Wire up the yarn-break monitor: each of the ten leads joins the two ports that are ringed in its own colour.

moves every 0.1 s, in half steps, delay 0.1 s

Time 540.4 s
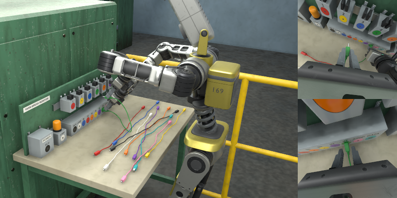C522 R456685668446581524541500591026e537598688 L461648624443581515525500597013e471582551

R594476548500546498500 L492512573500512500500
R601490571500560498500 L490516590500516500500
R604498583500568500500 L485520586500514500500
R606502583500568500500 L484520572502512500500
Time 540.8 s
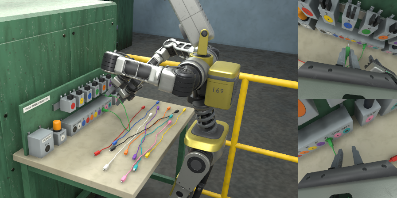C522 R476680680458581541570500571029e548597697 L459651640445581519534501594013e475586563

R606502583500568498500 L484516552502508500500
R606502581500568498500e549498525 L486510536500506502500
R605500579502568500500 L492506519
R605500577502566500500
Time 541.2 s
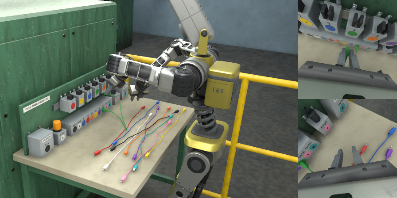C522 R499680697483581556596501528029e559597703 L456654650446581523539500592013e478590569

R601504571500562498500
R592508566500558498500
R579514558500552500500
R568518549500544500500
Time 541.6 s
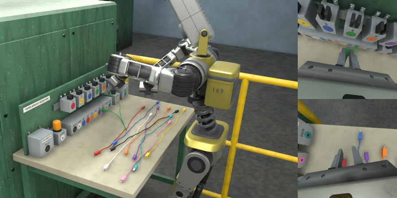C522 R520681712509581558599500484029e571598706 L456655651445581523539500592013e478590569

R553520538500532500500
R537518528500522498500
R520510514500512498500
hold
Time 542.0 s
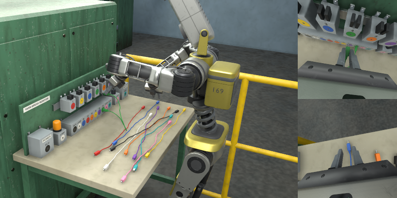C522 R530685720522581554593500462029e575599707 L456654651445581523539500592013e478590569

hold
R498500500
hold
L494500503
L485500508
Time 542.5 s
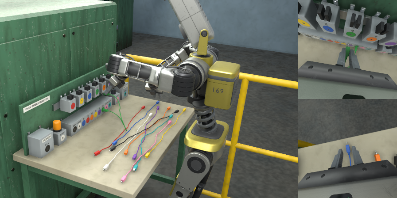C522 R530685720523581554592500462029e575599707 L455654651445581523539500592013e478590569

L475500513
L470500515
L470500515
L473500511502500500500
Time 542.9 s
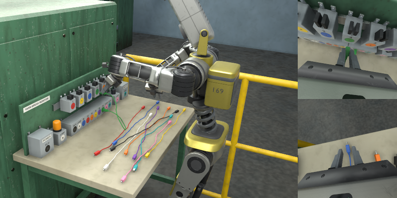C522 R530685720523581554592500462029e575599707 L449654654446581523539500592013e479591572

L477500509
L477498509
L473500511
L471500511
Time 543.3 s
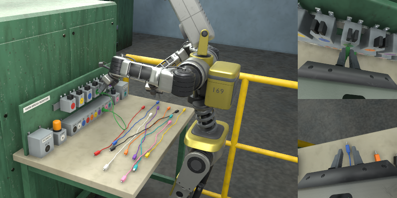C522 R530685720522581554592500462029e575599707 L446655655447582523539500592013e480593573

L471500511
R498502502500500500500
L483500506
L496500500
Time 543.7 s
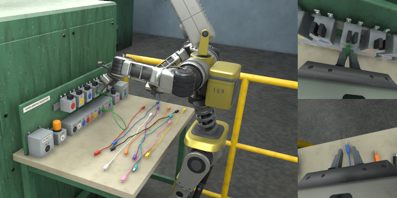C522 R530685720522581554592500462029e575599707 L445655655447582522539500592013e481593574

L502500498503500506500
L504500498
hold
hold
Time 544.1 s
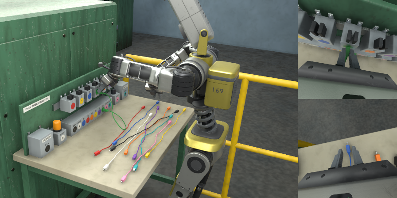C522 R530685720522581554592500462029e575599707 L446655655445580523539500592013e480592573

L502498498500500498513
hold
hold
hold
L502498500
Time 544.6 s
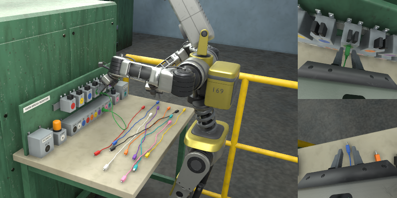C522 R530685720522581554592500462029e575599707 L446655655446581523539500592026e480592572

L513490494
L527478487500498500500
L540472465500486500500
L548476444500470500503
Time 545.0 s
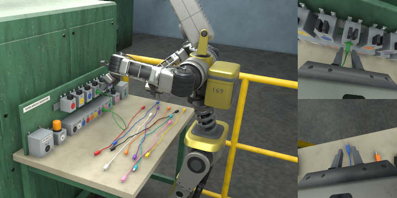C522 R530685720522581554592500462029e575599707 L451651651445581521535500594026e478588570

L544498427500454498500
L537522413500442498500
L532544408498434500500
L532554406498432500500
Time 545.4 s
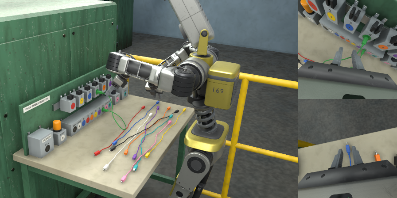C522 R530685720522581554592500462029e575599707 L459654634441581499497499600029e477588568

L532558406500434500500
L532558406500434500500
L532560408500434498500
L532560410500436498500
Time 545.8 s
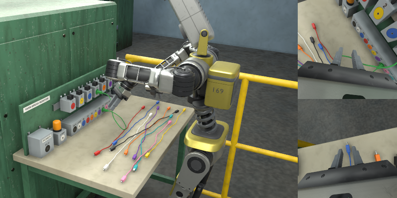C522 R530685720522581554592500462029e575599707 L466666614449581471450499587029e476597565

L530558412498438500500e494534479
L529558418498440500500e493528475
L524556429500448500500
L520552441500458500500
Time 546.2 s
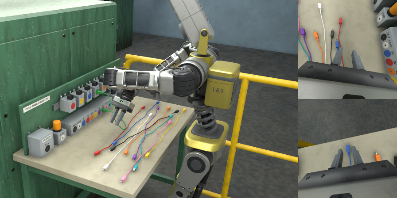C522 R530685720522581554592500462029e575599707 L472679597466581452418500558029e474604560

L515540456500468500500
L513530468500476500500
L508516483500486500500
L503506494
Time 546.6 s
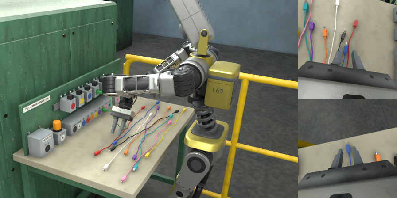C522 R530685720522581554592500462029e575599707 L475685589475581446409500542029e474609556

hold
hold
R502514504 L498514496
R503530510500502500500 L495528492
R503538512 L495536491500498500500
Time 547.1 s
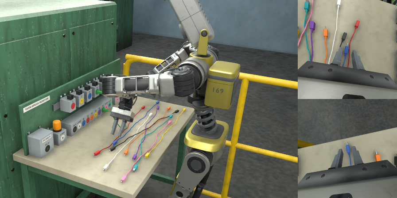C522 R530687720523581554592500462029e574601706 L475687589475581446409500542029e474611555

R503536510500502500500 L495534492
R503526506 L498524496
R500514502500500502471 L500514498500500500471
hold
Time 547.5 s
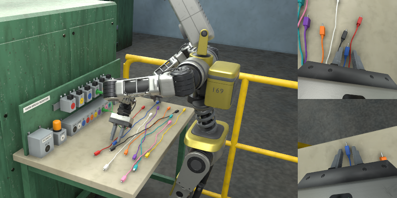C522 R531694722523581554592500460023e572603706 L474694587476581446409500541029e475614555

R502502498500500500500
hold
R502498498 L502498500
R504488498 L504486500
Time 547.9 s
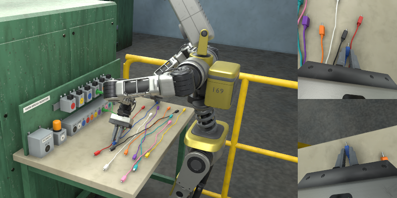C522 R531694722523581554592500460013e572603706 L474694587476581446409500541013e475614555

R506472497e511480505 L506470499
R515452490 L518452496
R528440485 L531442490
R550442476 L550442482e489456495
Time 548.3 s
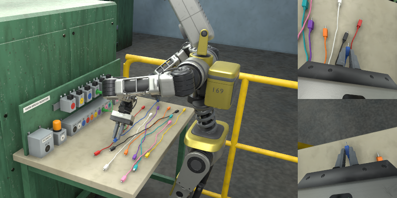C522 R533687720523581554592500461013e578598707 L477686587476581446409499541013e473609553

R563448469 L564448477500502500500e493446507
R554450460500494498500 L551458484500512498500e495442513
R527452451500484498500 L526470497498524498500e500458516
R473454437500470500500 L488486519498540500500
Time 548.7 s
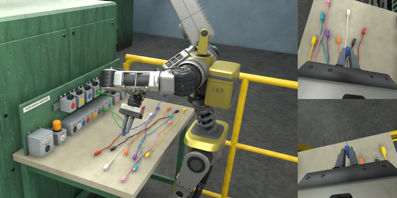C522 R544675713521581555593500464013e591595708 L488676583473581448412500547013e472598556

R427458426500456500500 L456500539500552500500
R403462420502450500500 L441508547500554500500
R400464419500448500500 L439510547500556500500e500496500
R400466419500446500500 L439510547500556500500
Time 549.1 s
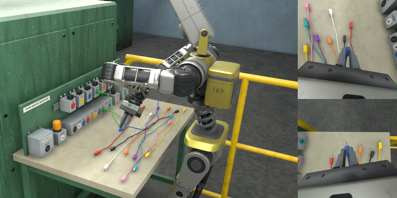C522 R529666697503581559600500495013e576593707 L479676591456581461434500575013e473595558

R400466417500446500500e409478478 L441510547500556500500
R400468417500448500500 L441508547502556500500
R400466417498448500500 L441510547502556500500
R400466417498446500500 L441510547500556500500
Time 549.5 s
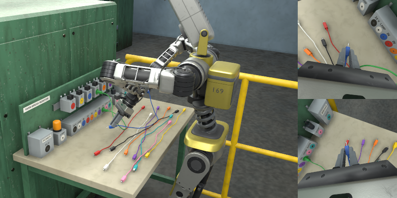C522 R508659679480581556594500534013e557588702 L466678601444581483470500596013e472593556

R402466416500446500500 L443510547500556500500
R407470420500450500500 L443512547500556500500
R411472425498454500500 L443516547500556500500
R420476434498458502500 L441522545500554500500
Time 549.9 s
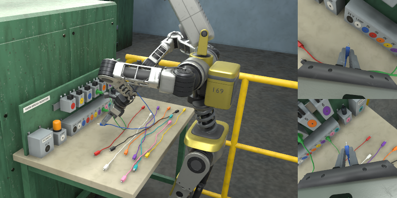C522 R487652661461581544574499567013e544585694 L453681611441581507512500599013e471591553

R431482443500462502500e467484472 L444528540502548500500e495532474
R447490454500470500500 L459530529502530500500
R462494466500480500500 L475530515
R480496484498490500500 L491518507
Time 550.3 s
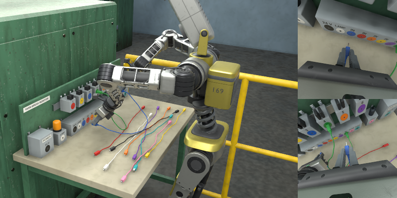C522 R473648650451581533555499583013e538582689 L443687618446581523539500592013e470597550

hold
hold
R502500500500500502500
hold
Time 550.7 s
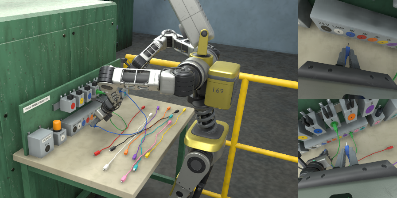C522 R472648648450581531553500585013e538582689 L442688619446581523539500592013e471598551

hold
L491500505
L479500510e502510498
L472498515e502520498
